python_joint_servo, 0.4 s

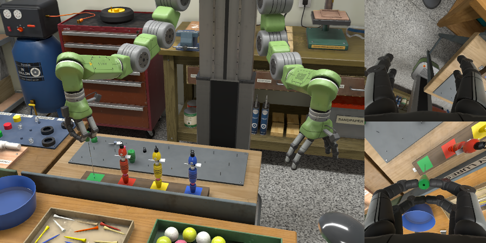R joints 18 41 23 46 126 141 47, 633 -374 200, 0 0 -100, 48 88 0, 16, tips 18 -18 131, 18 14 131, -18 7 128, -18 -6 128. L joints 20 5 63 40 127 138 -130, 538 365 162, 0 1 -100, 53 -85 -1, 126, tips 18 74 147, 18 -74 147, -18 -74 147, -18 74 147. Torso joints 825. Base. Camera 1589 222 871, -84 -22 -50, -24 97 -2
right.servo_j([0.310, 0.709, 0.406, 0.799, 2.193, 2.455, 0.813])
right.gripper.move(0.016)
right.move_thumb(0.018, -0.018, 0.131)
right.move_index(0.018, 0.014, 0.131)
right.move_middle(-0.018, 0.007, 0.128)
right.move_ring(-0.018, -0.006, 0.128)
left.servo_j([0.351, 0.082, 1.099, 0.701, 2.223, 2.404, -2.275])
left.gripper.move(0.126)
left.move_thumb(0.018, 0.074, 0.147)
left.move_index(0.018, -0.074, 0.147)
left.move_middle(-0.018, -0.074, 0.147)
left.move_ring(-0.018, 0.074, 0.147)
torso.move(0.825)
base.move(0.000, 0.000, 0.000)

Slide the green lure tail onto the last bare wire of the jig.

right.servo_j([0.308, 0.707, 0.408, 0.800, 2.191, 2.457, 0.814])
right.gripper.move(0.001)
right.move_thumb(0.018, -0.011, 0.128)
right.move_index(0.018, 0.004, 0.126)
right.move_middle(-0.018, 0.005, 0.127)
right.move_ring(-0.018, -0.003, 0.126)
